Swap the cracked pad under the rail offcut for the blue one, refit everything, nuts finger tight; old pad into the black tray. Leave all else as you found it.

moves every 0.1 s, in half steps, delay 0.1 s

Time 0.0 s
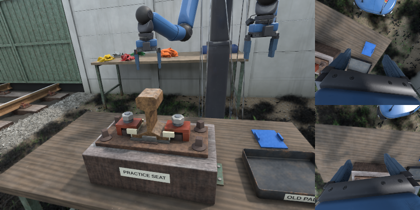C523 R487544467500600500600500501094e537508525 L607536446500600500600500500094e645502512

hold
L504500499496500501500
L513502497487500503500
L537506500487500503500
R501498502 L567510500
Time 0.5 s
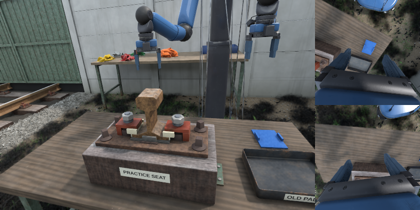C523 R487544467500600500600500501094e537508525 L610537445498600493600502500094e648505515

L588516500
L598520500
L602522501
L602522501
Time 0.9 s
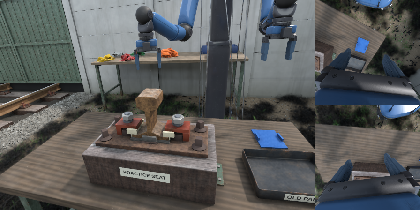C523 R487544467500600500600500501094e537508525 L634542445498600493600502500094e657509521

L602522501506500498500
L602522504512500495500
L597522505512500495500
L592520502
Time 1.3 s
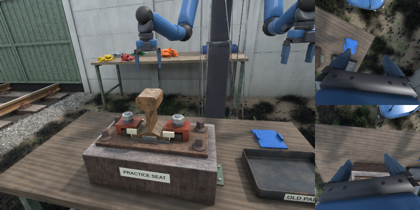C523 R487544467500600500600500501094e537508525 L653546446500600499600500500094e663510522

L569516500
L540508500
L517502501
hold
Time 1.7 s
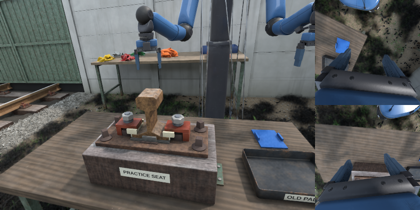C523 R487544467500600500600500501094e537508525 L664548446500600500600500500094e666510523

hold
hold
hold
B501498499
